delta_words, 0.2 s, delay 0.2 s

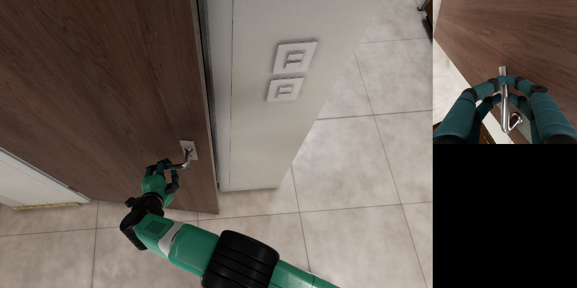R -179 879 298, 5 64 77, -40 -69 60, 0, tips 19 -4 145, 18 5 145, -18 12 147, -18 -11 146. Camera 1866, -3 92 40, 100 3 0

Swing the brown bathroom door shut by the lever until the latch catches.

R right 17 away 86 ccw 7 tipright 1t499528480i500460468m500455466r500545467
